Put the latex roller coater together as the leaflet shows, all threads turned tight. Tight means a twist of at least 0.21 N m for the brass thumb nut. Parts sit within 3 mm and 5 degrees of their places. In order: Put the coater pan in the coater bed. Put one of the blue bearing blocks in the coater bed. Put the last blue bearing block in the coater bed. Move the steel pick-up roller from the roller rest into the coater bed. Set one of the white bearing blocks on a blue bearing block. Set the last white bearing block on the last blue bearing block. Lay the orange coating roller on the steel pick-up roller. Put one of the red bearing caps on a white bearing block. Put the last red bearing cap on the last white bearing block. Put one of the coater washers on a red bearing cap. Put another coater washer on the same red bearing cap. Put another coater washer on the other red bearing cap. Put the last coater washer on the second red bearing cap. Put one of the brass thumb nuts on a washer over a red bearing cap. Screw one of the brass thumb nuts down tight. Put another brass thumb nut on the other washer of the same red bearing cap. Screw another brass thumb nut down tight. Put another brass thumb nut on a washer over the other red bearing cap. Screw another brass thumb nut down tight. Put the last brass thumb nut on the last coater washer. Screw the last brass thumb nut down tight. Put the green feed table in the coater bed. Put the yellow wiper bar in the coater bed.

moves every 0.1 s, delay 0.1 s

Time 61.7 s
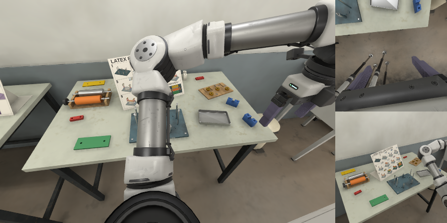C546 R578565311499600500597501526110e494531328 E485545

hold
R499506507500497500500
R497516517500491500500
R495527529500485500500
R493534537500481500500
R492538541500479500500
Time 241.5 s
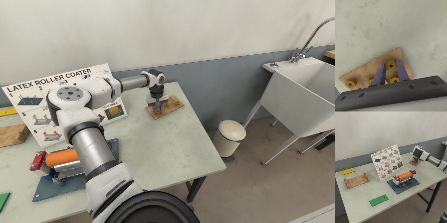C546 R487635387500600500406500467029e439555315 E485545

R479480470499473499500
R475482464499466499500e475482465
R473481459499464500500e471490460
R471481456499464500500e469499456
R470481457500466500500e472498453
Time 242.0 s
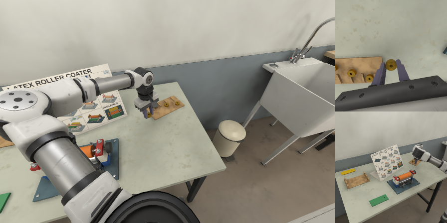C545 R474624367500600500438500421029e424546295 E485545

R470481457500467500500e474501451
R470480456499467500500e479496450
R470480456499466499500e481499448
R470480456499466499500e484500446
R470480456499466500500e489496445
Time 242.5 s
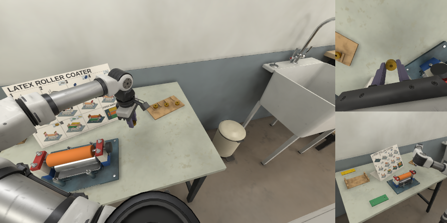C546 R459614345500600500493500400029e413546268 E485545

R470481456499467500500e492499445
R470480456499467500500e494503444
R470481457500467499500e499500443
R471481458500468499500e506492444
R473482460499470500500e510488448
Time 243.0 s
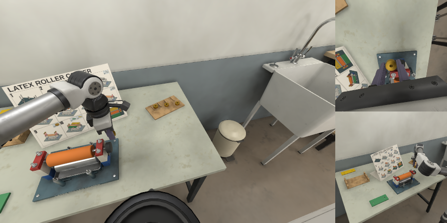C546 R444605323501600500549500413029e412544239 E485545

R479485467499475500500
R484490477499482500500
R491498488500491500500
R497505496500497500500
R500507500
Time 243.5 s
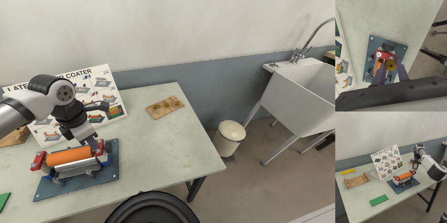C546 R437601313501600500570499429029e415542226 E485545

R500506501
R500505501
R500504500
hold
hold
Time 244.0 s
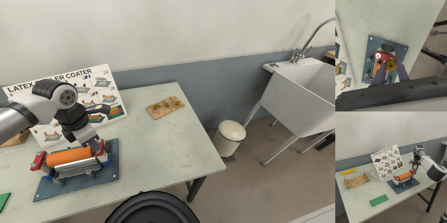C546 R437604313501600500570499429029e415542226 E485545

hold
R500501500
R500503500499500501500
R500505499498500501500
R499506499
R499506499
R500506500
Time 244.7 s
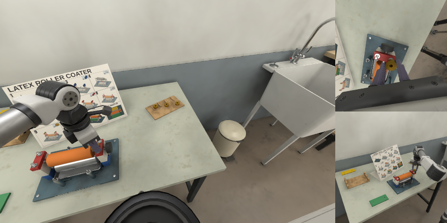C546 R437606313500600498570499429029e414543227 E485545

R500506500
R500506500
R500506500
R500506500
R500505500
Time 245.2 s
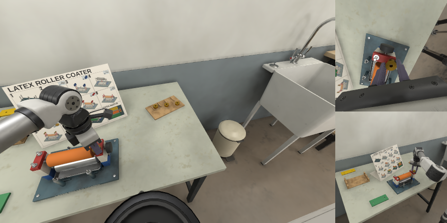C546 R437609313500600498570499429029e414544227 E485545

R500502500
R500500500
hold
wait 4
R500500500499522500500
R500500500499545499500
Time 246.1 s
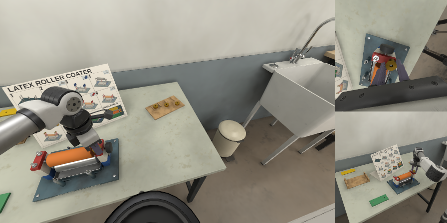C546 R437609313500600498569499428029e413545228 E485545

R500501500499557499500
R500501500499557498500
R500501500499557499500e493523503
R500501500499557499500
R500501500499557499500
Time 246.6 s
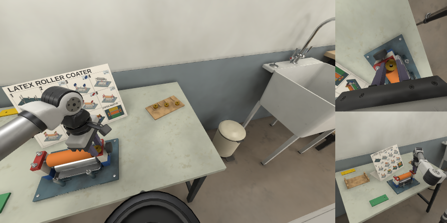C546 R437609313499600498479498402028e410555229 E485545

R500501500499557498500
R500501500499558498500
R500501500499558499500
R500501500500558499500e499505500
R500501500500557499500e500500499
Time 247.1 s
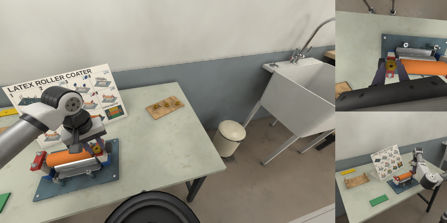C546 R437609313500600497406499465028e409562230 E485545

R500501499499557499500
R500501499499558499500e500501501
R500501499499558499500e500499499
R500501500500557499500
R500501500500557499500e500501499
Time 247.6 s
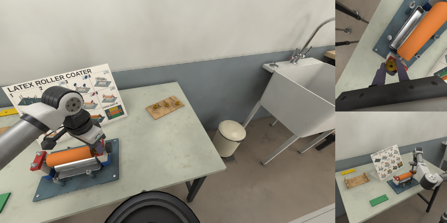C546 R437609313499600498420501560027e409563230 E485545

R500501500499558498500e501495499
R500501500499558498500
R500501500499558498500e499506502
R500501500499557499500e500498500
R500501500499557499500
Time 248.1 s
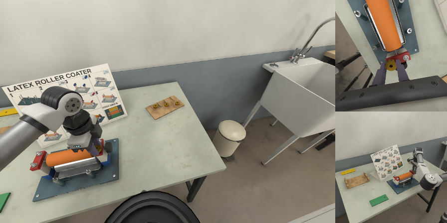C546 R437609313499600498508502600027e409562229 E485545

R500501500498557499500e499502503
R500501500498558499500e500495500
R500501499499558499500
R500501499499558499510
R500501499499558499508
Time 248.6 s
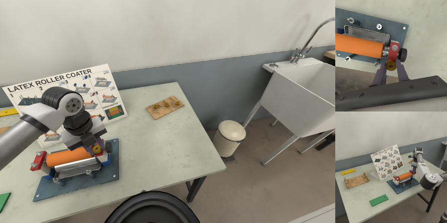C545 R437609313499600498583502555027e409562229 E485545

R500501499499550499500
R500501499499512500500
R500500500500470500500
R500500500500445501500e503481498
R500500500500440501500
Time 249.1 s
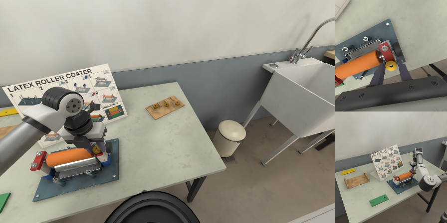C546 R437610313499600498596501527035e408563230 E485545

R500500500500440501500
R500499501501441501500
R499499501501441501500
R500500500501440501500
R500500499501440501500
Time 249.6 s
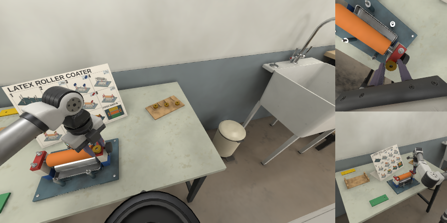C546 R437609313499600497535503594035e410556229 E485545

R500500500501440501500
R500500500500440501500e507476499
R500500500500441501500
R500500500501441501500e503492499
R500500500501440501500e501498499
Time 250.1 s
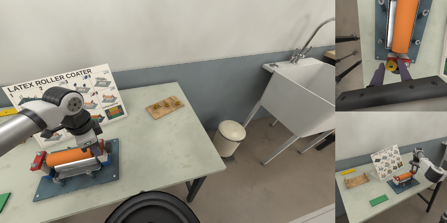C546 R437610313499600497429502570035e413545228 E485545

R500500500501440501500e500501500
R500500500500440501500e500499500
R500500500501441501500e498506499
R500500500501440501500e499503500
R500500500501440501500e501498500
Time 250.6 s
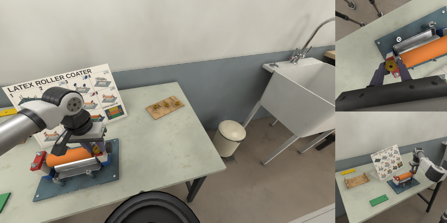C546 R437610313499600498403499474035e413546228 E485545

R500500500500440501500e500500502
R500500500500441501500e501497501
R500500500501441501500e499504500
R500500500501440501500e501499500
R500500500501440501500e500501500
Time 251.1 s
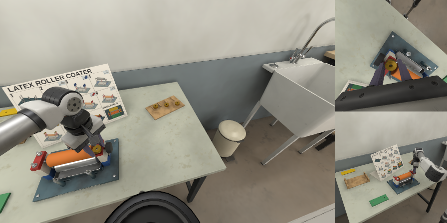C546 R437610313499600498474498404035e413546228 E485545

R500500500500440501500e500499501
R500500500500440501483
R500500500500440501500
R500499500500444501500e505486499
R500500500501464501500
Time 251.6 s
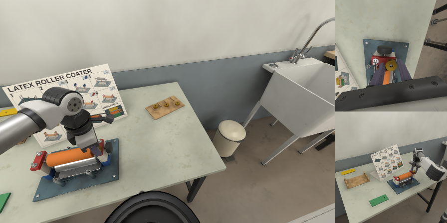C546 R437610313499600497563498422035e415541228 E485545

R500500501501485500500
hold
R500500501500500500500
hold
hold
hold
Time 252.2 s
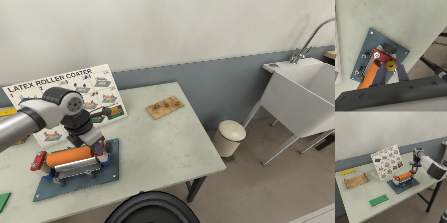C545 R437610313500600497585499447027e415540228 E485545

R500500501500523500500
R500500500500547499500e492522500
R500500500500560499500
R500500500499561498500
R500500500499560498500
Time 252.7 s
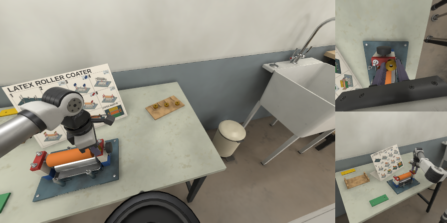C546 R437610313499600498528498404027e412548228 E485545

R500500500499559498500
R500500500499559499500e494522504
R500500500499560499500
R500500500498560499500
R500501499498560499500
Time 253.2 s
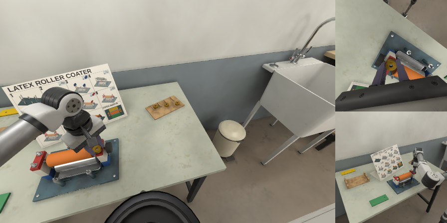C546 R437610313499600498431498427027e409559229 E485545

R500501499499559499500
R500501499499560499500e499504500
R500501499498560499500
R500501499498560499500
R500500499498559499500e500497500
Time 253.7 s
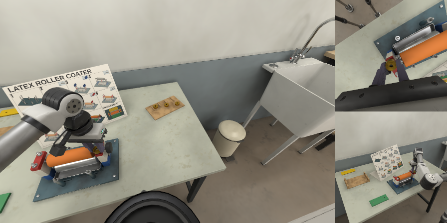C546 R437610313499600498403499523027e408564230 E485545

R500501499499560498500e501494498
R499501499499560498500
R499501499498560498500e499503501
R499501499498559499500e500498501
R499500499499559499500
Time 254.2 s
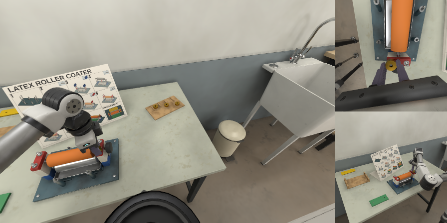C546 R437610313499600498470501595027e409563230 E485545

R499500499499560499500e501498502
R499500500498560499500e500495501
R499500500498560499500
R499500500498559499500e500496502
R499500500499559499500e501493500
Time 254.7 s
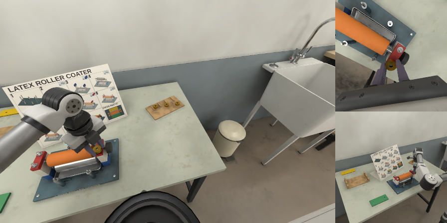C546 R437610313500600498567502574027e409563230 E485545

R499500500499560499510
R499500500499560499508
R499501500499552499500
R500501500500513500500
R501500500500471501500
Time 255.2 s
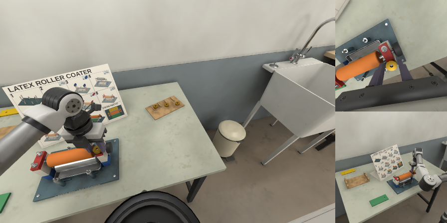C546 R437610313499600497600501502035e408566230 E485545

R500500500500446501500
R500500500500441501500
R500500500501440501500e504481495
R500499500501440501500
R500500500501440501500
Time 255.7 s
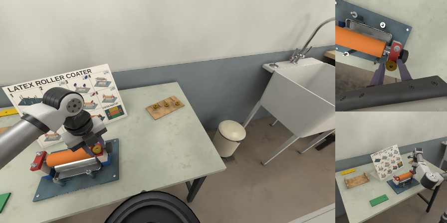C546 R437610313499600497553503585035e410557229 E485545

R500500500500440501500
R500500500500440501500
R500499500501440501500
R500500500501441501500e508476497
R500500500501441501500e507480498
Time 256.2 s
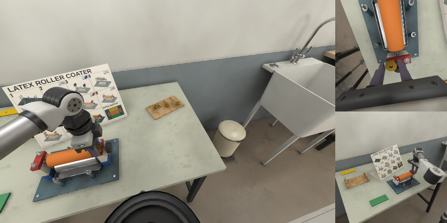C546 R437610313500600497453502588035e413547228 E485545

R500500500501440501500e502495499
R500500500501440501500
R500500500501440501500e499503500
R500500500500441501500e500500501
R500500500500441501500e497508501
